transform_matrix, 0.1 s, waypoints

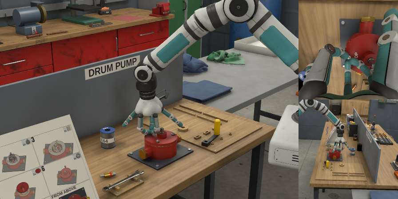R 633 16 917, -3 -12 -99, -29 95 -10, 8, tips 0 -12 134, 109 -35 133, 5 12 133, -8 9 134, -109 -36 132. Base. Camera -1 1384 1613, 40 -85 -35, -91 -42 -1
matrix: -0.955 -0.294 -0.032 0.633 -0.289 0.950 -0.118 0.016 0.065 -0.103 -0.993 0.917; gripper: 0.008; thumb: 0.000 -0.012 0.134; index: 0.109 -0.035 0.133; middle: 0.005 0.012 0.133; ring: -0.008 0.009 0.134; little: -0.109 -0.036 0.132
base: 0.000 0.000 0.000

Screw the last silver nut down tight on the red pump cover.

matrix: -0.957 -0.287 -0.034 0.631 -0.281 0.952 -0.119 0.016 0.066 -0.104 -0.992 0.915; gripper: 0.009; thumb: 0.000 0.013 0.107; index: 0.101 -0.033 0.139; middle: -0.007 -0.009 0.110; ring: 0.008 -0.011 0.109; little: -0.101 -0.033 0.139
base: 0.000 -0.001 0.000
